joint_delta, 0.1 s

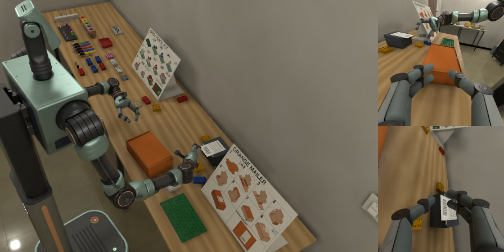R joints 5 15 75 84 -43 -58, 600 -209 878, 72 59 -37, 52 -10 85, 23, tips 0 -20 146, 12 20 147, -12 19 146. L joints 17 15 59 85 -96 -11, 473 148 894, -6 -95 -31, -99 3 10, 28, tips 0 23 145, 12 -22 146, -12 -22 146. Torso joints 806. Base. Camera -217 -1039 2158, 49 53 -69, 77 -63 6

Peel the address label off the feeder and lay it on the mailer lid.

R527492447519499461499t500500500i500500500m500500500 L501500498500500499501t500500500i500499500m500499500
